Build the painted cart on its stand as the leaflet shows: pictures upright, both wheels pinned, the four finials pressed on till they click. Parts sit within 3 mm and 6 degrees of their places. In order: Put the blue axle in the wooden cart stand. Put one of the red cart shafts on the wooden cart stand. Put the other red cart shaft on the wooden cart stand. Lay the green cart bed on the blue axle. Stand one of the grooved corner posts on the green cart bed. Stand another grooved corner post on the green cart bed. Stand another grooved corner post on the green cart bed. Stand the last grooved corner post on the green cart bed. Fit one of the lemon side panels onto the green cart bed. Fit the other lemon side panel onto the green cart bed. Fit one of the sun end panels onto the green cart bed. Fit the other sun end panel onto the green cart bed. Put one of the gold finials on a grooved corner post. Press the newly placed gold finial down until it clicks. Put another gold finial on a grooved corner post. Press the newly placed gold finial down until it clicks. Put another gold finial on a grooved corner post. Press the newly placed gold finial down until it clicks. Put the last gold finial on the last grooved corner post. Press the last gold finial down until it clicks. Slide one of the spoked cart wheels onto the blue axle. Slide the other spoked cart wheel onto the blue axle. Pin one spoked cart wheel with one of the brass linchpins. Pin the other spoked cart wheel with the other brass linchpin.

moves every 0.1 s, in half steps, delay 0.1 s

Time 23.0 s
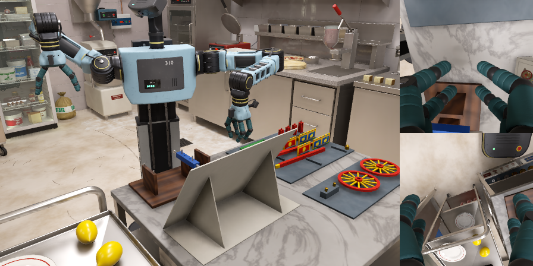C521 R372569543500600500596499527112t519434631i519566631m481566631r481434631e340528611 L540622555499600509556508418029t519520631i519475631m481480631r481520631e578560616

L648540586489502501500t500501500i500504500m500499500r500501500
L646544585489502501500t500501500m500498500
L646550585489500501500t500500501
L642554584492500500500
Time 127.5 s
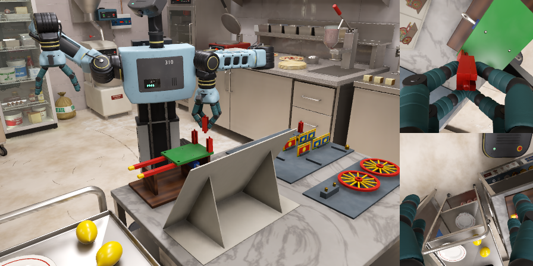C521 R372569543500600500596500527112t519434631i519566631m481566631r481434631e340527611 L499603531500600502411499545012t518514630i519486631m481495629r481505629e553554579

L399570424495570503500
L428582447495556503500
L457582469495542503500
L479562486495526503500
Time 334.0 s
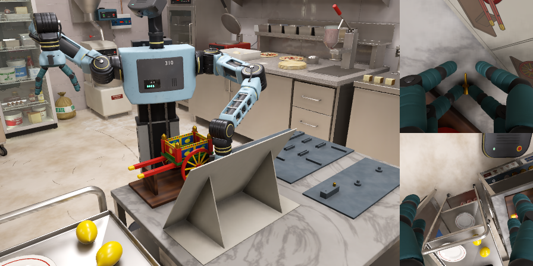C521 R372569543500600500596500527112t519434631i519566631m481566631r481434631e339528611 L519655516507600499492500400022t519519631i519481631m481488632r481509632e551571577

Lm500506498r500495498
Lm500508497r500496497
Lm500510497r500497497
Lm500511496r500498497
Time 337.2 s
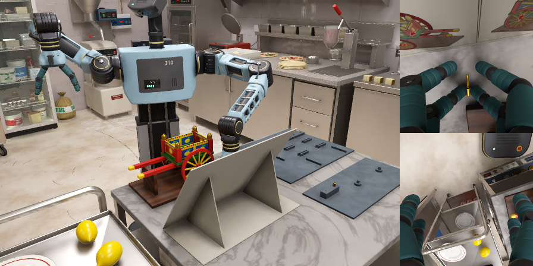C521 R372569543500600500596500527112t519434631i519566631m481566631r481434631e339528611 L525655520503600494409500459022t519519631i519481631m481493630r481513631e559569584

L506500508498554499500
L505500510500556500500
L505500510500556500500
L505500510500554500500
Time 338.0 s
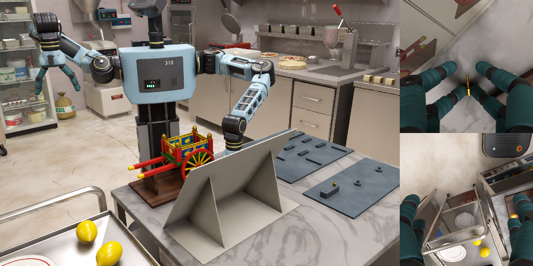C521 R372569543500600500596500527112t519434631i519566631m481566631r481434631e339528611 L527655522499600493401500516022t519519631i519481631m481493631r481513631e562569587

L502500509499554502500
L502500509499556502500
L502500509500556500500e503496503
L502500509500554500500e499494498
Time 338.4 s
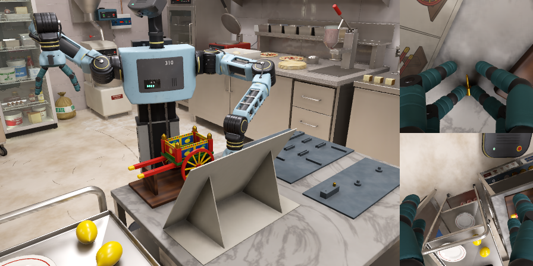C521 R372569543500600500596500527112t519434631i519566631m481566631r481434631e339528611 L527655523497600494411500545022t519519631i519481631m481493631r481513631e563569588

L500500506500554500500e500496500
L501500504500542500500
hold
L501500502500512500500
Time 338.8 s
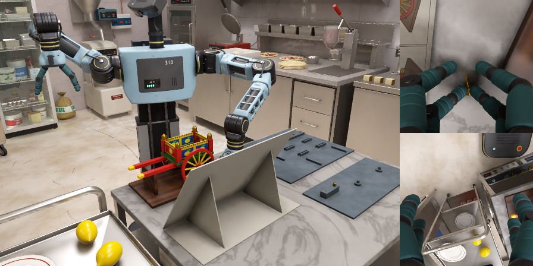C521 R372569543500600500596500527112t519434631i519566631m481566631r481434631e339528611 L527655524495600495424500565022t519519631i519481631m481494630r481512631e563569588

hold
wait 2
Lm500498500r500502500
Lm500494499r500507499
Lr500506499
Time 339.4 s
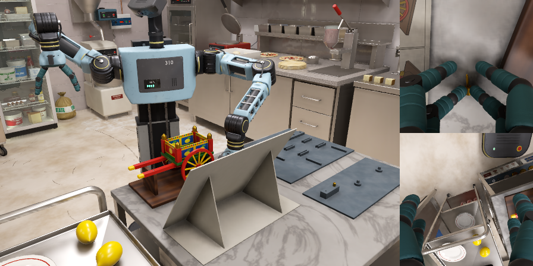C521 R372569543500600500596500527112t519434631i519566631m481566631r481434631e339528611 L527655524495600495425500566022t519519631i519481631m481493630r481513631e563569588

Lm500494499r500506498
Lm500491500r500505500
Lm500492501r500502501
hold
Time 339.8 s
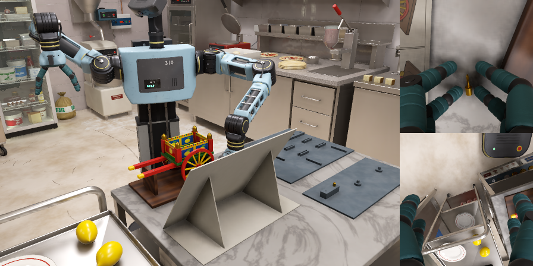C521 R372568543500600500596500527112t519434631i519566631m481566631r481434631e339528611 L527656524495600495425500566022t519519631i519481631m481485630r481520630e563569588

Lm500497501
hold
hold
L501488502
L501476504498498501500
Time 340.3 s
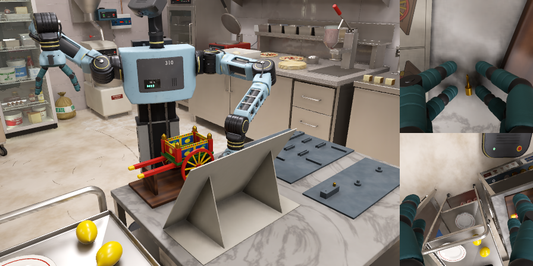C521 R372569543500600500596500527112t519434631i519566631m481566631r481434631e339528611 L527655524495600495425500566022t519519631i519481631m481481631r481520631e563568588

L503466509487490509500
L506464514475482520500
L508468517461484532500
L509472517450488542500
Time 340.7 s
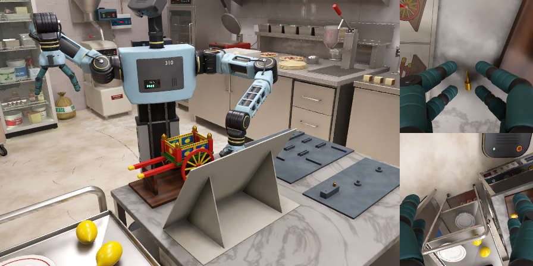C521 R372569543500600500596500527112t519434631i519566631m481566631r481434631e339528611 L527651525490599487422501562022t519519631i519481631m481481631r481520631e569567595

L510480515443496546500
L508486515438498546500
L508490515438500546500
L508492515439500544500
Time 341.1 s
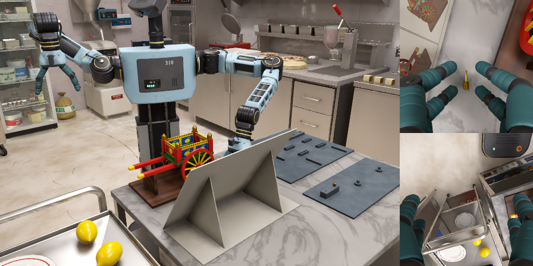C521 R372568543500600500596500527112t519434631i519566631m481566631r481434631e339528611 L528648526469586459420500560022t519519631i519481631m481481631r481520631e576570613

L508494515444500542500
L509496511447498537500
L512500508456496529500
L511500505464496523500
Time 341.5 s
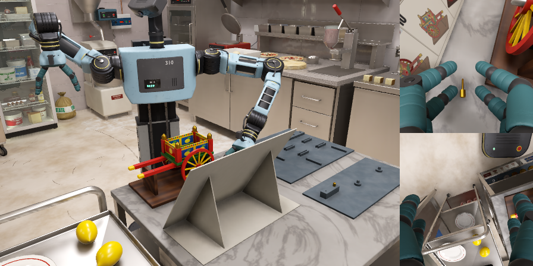C521 R372568543500600500596500527112t519434631i519566631m481566631r481434631e339528611 L527646528451562438421499561022t519519631i519481631m481481631r481520631e578576625

L509500505472498519500e483576558
L501498502474500517500e469600564
L503498503473500519500e449624575
L508502507473498519500e424642582
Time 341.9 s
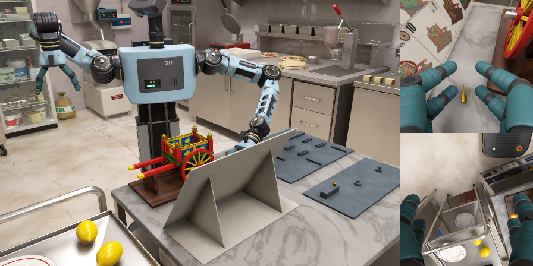C521 R372568543500600500596500527112t519434631i519566631m481566631r481434631e339528611 L527645527446546430421500561022t519519631i519481631m481481631r481520631e574590634

L518508510473496519500e389660580
L523516513476494518500e359662569
L525520516e378622547
hold
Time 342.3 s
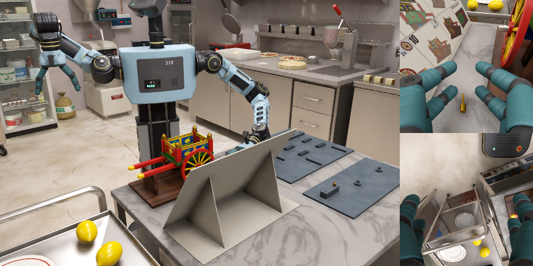C521 R372568543500600500596500527112t519434631i519566631m481566631r481434631e339528611 L528645527441530425421501561022t519519631i519481631m481481631r481520631e558612644

hold
hold
hold
hold
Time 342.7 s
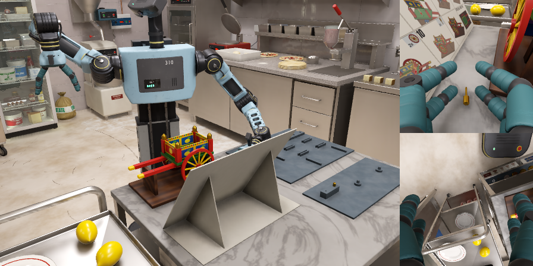C521 R372569543500600500596500527112t519434631i519566631m481566631r481434631e339528611 L530647529442528423420500560022t519519631i519481631m481481631r481520631e553616646

L501516502e465528498
L501530502e428552491
L500534500e401564483
L499532502e397560480
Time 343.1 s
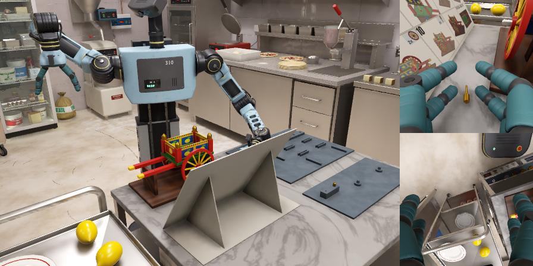C521 R372568543500600500596500527112t519434631i519566631m481566631r481434631e339528611 L530649529442527423420500560022t519519631i519481631m481481631r481520631e545622645

L499528504502498501500e416544481
L498522506e439528486
Le463514491
hold
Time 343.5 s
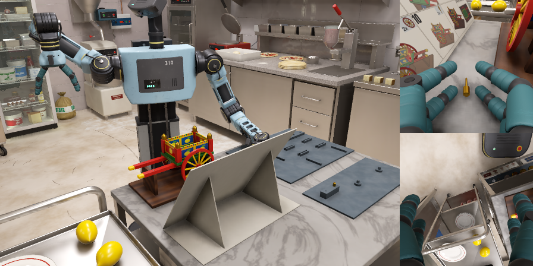C521 R372569543500600500596500527112t519434631i519566631m481566631r481434631e339528611 L530653529443527423420500559022t519519631i519481631m481481631r481520631e534628642

Lm500500501
L499506502502500501500
hold
Lm500501501r500500501
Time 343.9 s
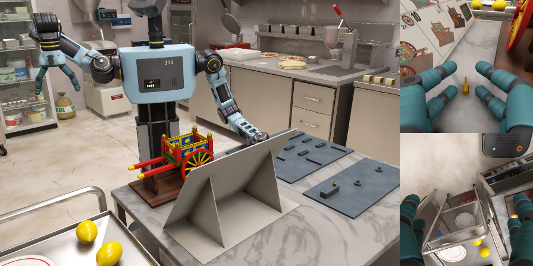C521 R372568544500600500596500527112t519434631i519566631m481566631r481434631e339528611 L530653529443527422419500559022t519519631i519481631m481480631r481519631e533628642

hold
L500502500m500501500r500501501e489506495
L499500498500500500500e480508490
L499500496e481508488
Lm500500499r500500499
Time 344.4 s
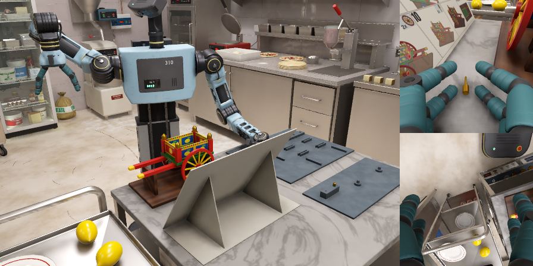C521 R372568543500600500596500527112t519434631i519566631m481566631r481434631e339528611 L530653529443528422419500559022t519519631i519481631m481481632r481520632e530629641

hold
Lm500499499r500500498
Lm500498499r500499498
hold
Lm500507501r500492500
Lm500506502r500494502
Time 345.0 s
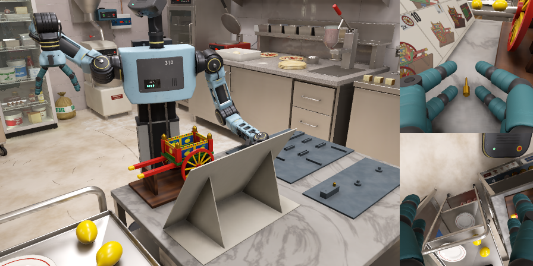C521 R372568543500600500596500527112t519434631i519566631m481566631r481434631e339528611 L530653529443528423419500559022t519519631i519481631m481480630r481519630e530629640

hold
hold
hold
Lm500501500
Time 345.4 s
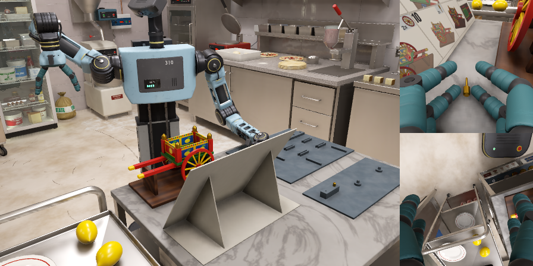C521 R372568543500600500596500527112t519434631i519566631m481566631r481434631e339528611 L530653529443528423419500559022t519519631i519481631m481485632r481514631e530629640

Lr500501500
hold
Lm500499500
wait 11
Lm500509499r500492500
hold
Lr500493500
Lm499504499r499497500
Lm498503499r499497499
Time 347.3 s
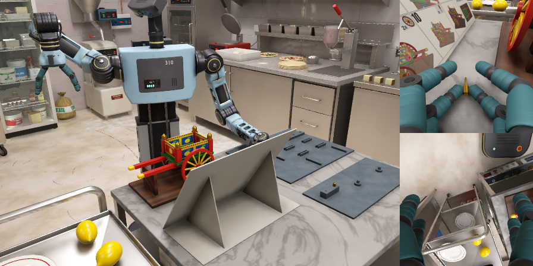C521 R372568543500600500596500527112t519434631i519566631m481566631r481434631e339528611 L530653529443528422419500559022t519519631i519481631m481488633r481511633e530629640

Lm498503499r498497499
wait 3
Lm500507497r500496497
Lm500510496r500495497
Lm500512495r500494497
Lm500513494r500491496
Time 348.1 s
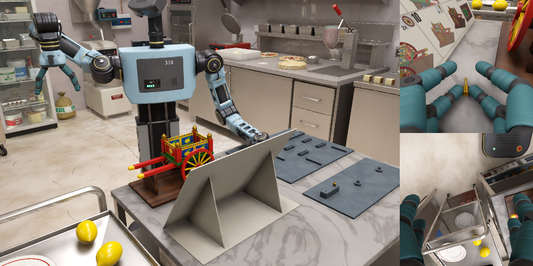C521 R372569543500600500596500527112t519434631i519566631m481566631r481434631e339528611 L530653529443528422419500559022t519519631i519481631m481489632r481511632e530629640

Lm500514494r500489495
Lm500514494r500487494
hold
hold
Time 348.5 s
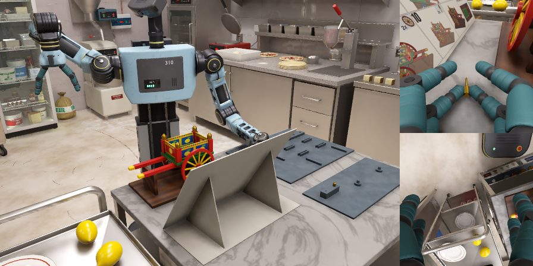C521 R372569543500600500596500527112t519434631i519566631m481566631r481434631e339528611 L530653529443528423419500559022t519519631i519481631m481490632r481511632e530629640

hold
L501496502
L501490502
L501482502
L499478502
L499482502
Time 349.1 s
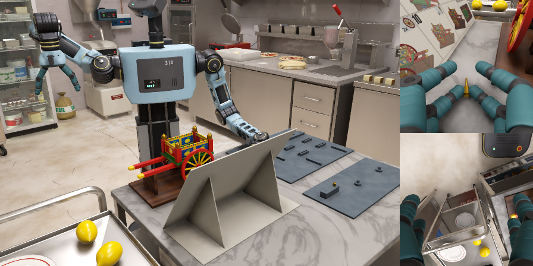C521 R372568543500600500596500527112t519434631i519566631m481566631r481434631e339528611 L530652529443528423419500559022t519519631i519481631m481490632r481511631e530629641

hold
hold
hold
hold
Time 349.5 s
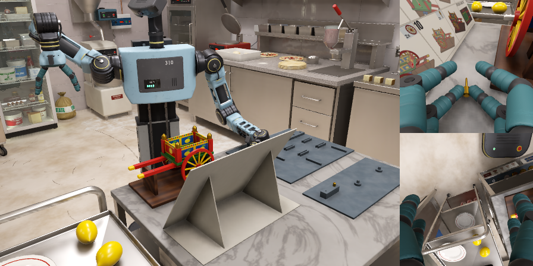C521 R372569543500600500596500527112t519434631i519566631m481566631r481434631e339528611 L530650529443528423419500559022t519519631i519481631m481490632r481511631e531629641

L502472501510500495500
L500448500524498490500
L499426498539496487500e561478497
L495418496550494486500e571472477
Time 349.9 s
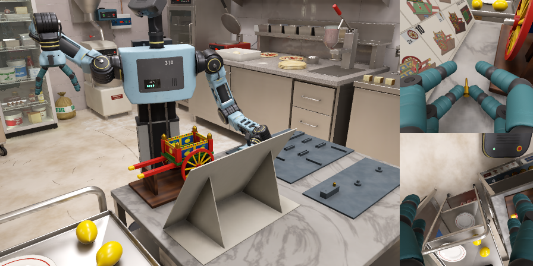C521 R372569543500600500596500527112t519434631i519566631m481566631r481434631e339528611 L530644528445537425419497559022t519519631i519481631m481490632r481511631e536627642

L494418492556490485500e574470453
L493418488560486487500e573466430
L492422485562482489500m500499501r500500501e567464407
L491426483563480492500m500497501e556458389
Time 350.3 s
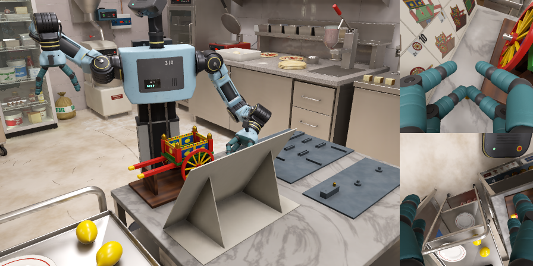C521 R372568543500600500596500527112t519434631i519566631m481566631r481434631e339528611 L528633527452563438415486551022t519519631i519481631m481494630r481507630e547622633

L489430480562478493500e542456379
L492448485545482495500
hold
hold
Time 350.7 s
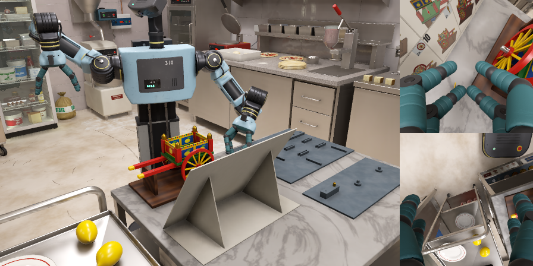C521 R372569543500600500596500527112t519434631i519566631m481566631r481434631e339528611 L527624524460579453410477538022t519519631i519481631m481492631r481508631e552617618

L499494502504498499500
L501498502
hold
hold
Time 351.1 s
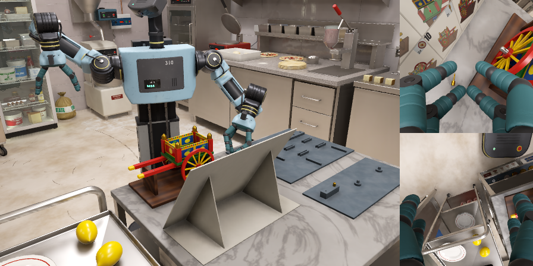C521 R372568543500600500596500527112t519434631i519566631m481566631r481434631e339528611 L527624524461580455410476536022t519519631i519481631m481492631r481508631e552616616

L501516502486502504500m500489500r500511500
L501534504471504506500
L502550507458506508500
L503558509452506509500
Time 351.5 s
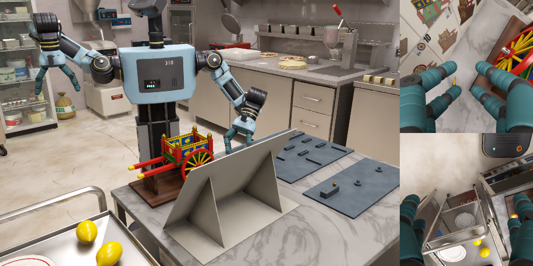C521 R372569543500600500596500527112t519434631i519566631m481566631r481434631e339528611 L527628524458573447411478541022t519519631i519481631m481483631r481517631e550619623

L504560507448506507500
L504562507446506507500e444534584
L505564506446504507500
L504564507448502507500
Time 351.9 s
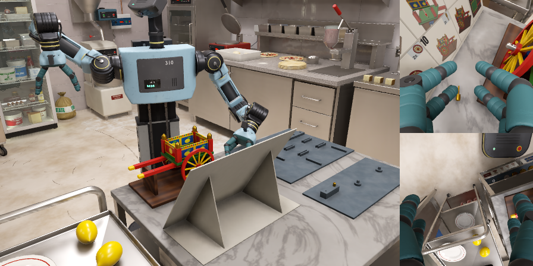C521 R372568543500600500596500527112t519434631i519566631m481566631r481434631e339528611 L527637524452554431414487549022t519519631i519481631m481481631r481519631e543624636

L504560507452500507500
L505554506457500504500
L505544506464500502500
L503534503470500502500
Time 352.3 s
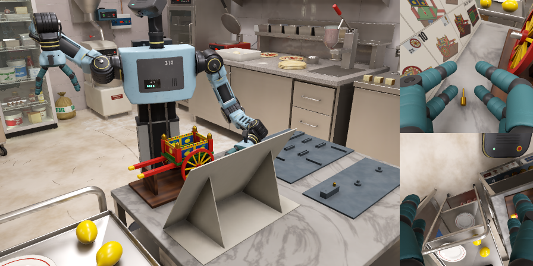C521 R372568543500600500596500527112t519434631i519566631m481566631r481434631e339528611 L527645525450534421415496552022t519519631i519481631m481481631r481519631e535627642

L501522502
hold
L501504502
hold
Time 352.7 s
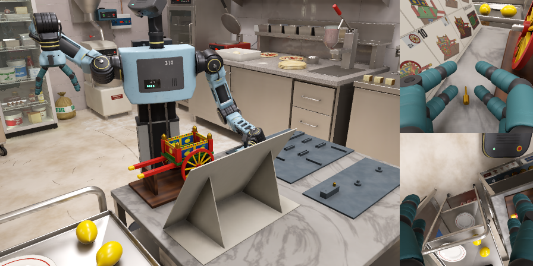C521 R372569543500600500596500527112t519434631i519566631m481566631r481434631e339528611 L528648525450528418415500552022t519519631i519481631m481481631r481519631e532628643

hold
hold
L501512504500498500500
L501526504500496500500
L501530504
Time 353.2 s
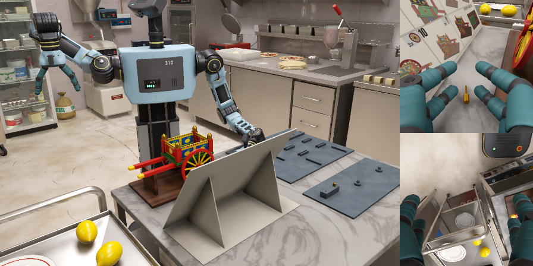C521 R372569543500600500596500527112t519434631i519566631m481566631r481434631e339528611 L528649525450528418414500552022t519519631i519481631m481481631r481519631e531628643

L499528504
L499518502
L499512502
hold
